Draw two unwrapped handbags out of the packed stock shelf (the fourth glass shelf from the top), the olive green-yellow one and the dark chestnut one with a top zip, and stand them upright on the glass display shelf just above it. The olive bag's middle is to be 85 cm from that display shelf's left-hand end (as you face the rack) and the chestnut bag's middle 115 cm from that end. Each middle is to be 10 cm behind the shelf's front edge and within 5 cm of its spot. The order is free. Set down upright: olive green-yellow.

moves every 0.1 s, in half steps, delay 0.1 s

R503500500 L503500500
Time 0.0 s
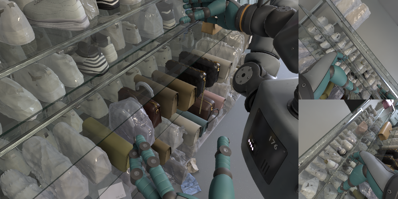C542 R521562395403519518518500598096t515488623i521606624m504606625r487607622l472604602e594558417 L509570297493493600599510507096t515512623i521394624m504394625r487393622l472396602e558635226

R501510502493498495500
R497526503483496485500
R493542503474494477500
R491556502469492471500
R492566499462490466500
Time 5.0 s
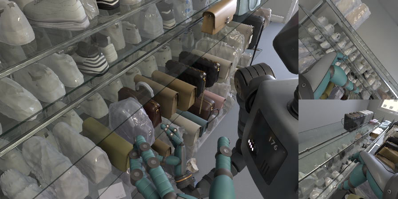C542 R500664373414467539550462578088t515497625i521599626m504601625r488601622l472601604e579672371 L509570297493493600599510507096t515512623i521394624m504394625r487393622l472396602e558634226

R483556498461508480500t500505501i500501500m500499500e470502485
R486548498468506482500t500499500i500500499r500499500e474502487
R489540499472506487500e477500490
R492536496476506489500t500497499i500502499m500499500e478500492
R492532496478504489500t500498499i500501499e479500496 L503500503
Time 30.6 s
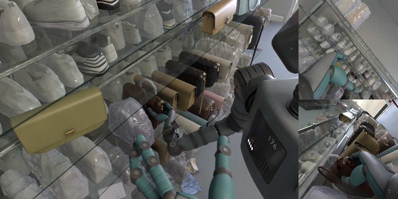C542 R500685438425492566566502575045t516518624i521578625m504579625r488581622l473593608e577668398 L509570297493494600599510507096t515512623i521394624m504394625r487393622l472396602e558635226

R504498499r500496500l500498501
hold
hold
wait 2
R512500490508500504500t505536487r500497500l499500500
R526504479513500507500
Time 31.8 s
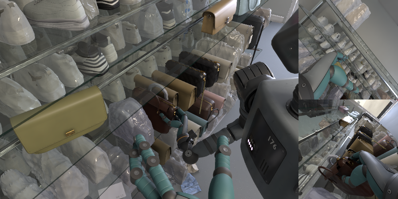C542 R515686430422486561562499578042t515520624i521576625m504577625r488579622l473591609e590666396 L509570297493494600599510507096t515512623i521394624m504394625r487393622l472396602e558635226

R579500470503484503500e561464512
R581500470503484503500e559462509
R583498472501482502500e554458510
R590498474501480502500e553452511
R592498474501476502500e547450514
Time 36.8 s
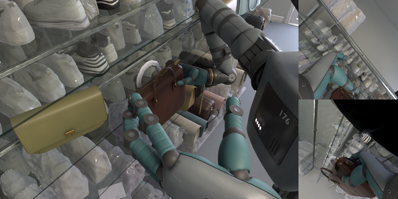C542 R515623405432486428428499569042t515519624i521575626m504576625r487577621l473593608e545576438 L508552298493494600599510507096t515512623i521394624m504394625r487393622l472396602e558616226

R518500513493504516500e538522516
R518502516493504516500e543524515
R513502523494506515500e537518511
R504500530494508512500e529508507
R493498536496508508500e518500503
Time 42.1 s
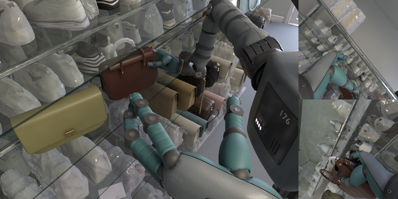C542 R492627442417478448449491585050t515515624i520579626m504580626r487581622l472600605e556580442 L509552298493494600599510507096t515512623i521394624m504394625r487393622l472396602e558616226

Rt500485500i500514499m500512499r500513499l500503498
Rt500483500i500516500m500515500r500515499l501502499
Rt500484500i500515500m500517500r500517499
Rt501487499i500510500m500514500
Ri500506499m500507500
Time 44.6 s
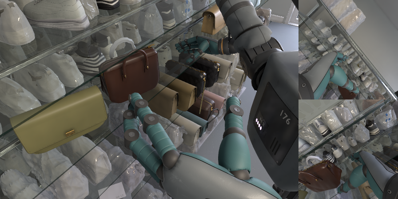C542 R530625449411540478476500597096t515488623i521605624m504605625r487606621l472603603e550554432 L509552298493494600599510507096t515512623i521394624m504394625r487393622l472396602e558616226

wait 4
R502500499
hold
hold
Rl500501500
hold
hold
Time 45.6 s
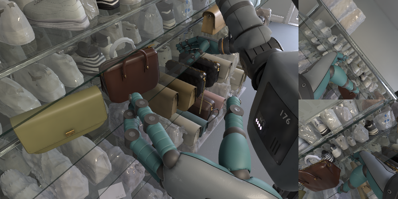C542 R530625449411541478476500597096t515488623i521605624m504605625r487606621l472604603e549553431 L509552298493494600599510507096t515512623i521394624m504394625r487393622l472396602e558616226

hold
hold
hold
hold
hold
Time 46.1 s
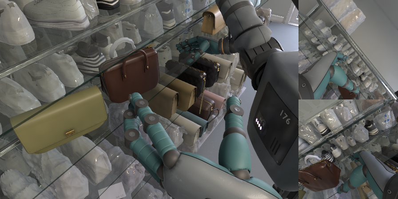C542 R530625449411541478476500597096t515488623i521605624m504605625r487606621l472604602e549553431 L509552298493494600599510507096t515512623i521394624m504394625r487393622l472396602e558616226

hold
hold
hold
hold
hold
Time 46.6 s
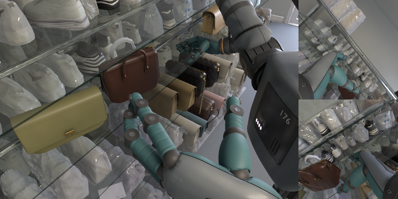C542 R530625449411541478476500597096t515488623i521605624m504605625r487606621l472604602e549553431 L509552298493494600599510507096t515512623i521394624m504394625r487393622l472396602e558616226

done
